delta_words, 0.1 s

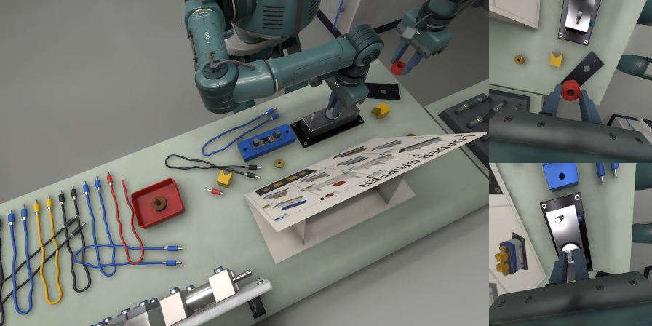R 228 583 424, 1 100 0, -40 0 92, 13. L 403 520 516, 0 100 0, -40 0 92, 34. Base. Camera 667, -3 91 41, 100 4 0

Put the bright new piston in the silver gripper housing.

R right 2 down 12 away 1 tipaway 0 close 13 L right 1 down 1 near 1 tipaway 0 close 33 B500500500
